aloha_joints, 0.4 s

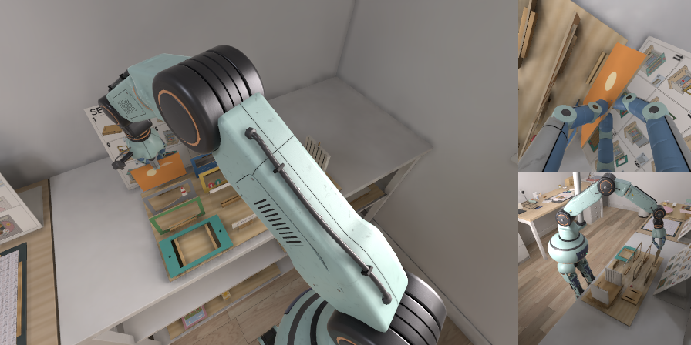R joints -20 45 73 -7 47 24, 620 208 168, 19 0 -98, 98 0 19, 9, tips 0 -3 145, 14 10 147, -14 10 147. Torso joints 311. Base. Head -30 52. Camera 35 173 756, 53 -30 -79, -50 -87 0
[-0.346, 0.784, 1.282, -0.129, 0.818, 0.424, 0.06, 0.000, -0.003, 0.145, 0.014, 0.010, 0.147, -0.014, 0.010, 0.147, 0.311, 0.000, 0.000, 0.000, -0.519, 0.914]

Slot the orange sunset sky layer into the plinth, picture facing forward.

[-0.338, 0.655, 1.235, -0.109, 0.990, 0.389, 0.00, 0.000, 0.012, 0.135, 0.009, -0.004, 0.142, -0.008, -0.004, 0.141, 0.311, 0.000, 0.000, 0.000, -0.518, 0.914]
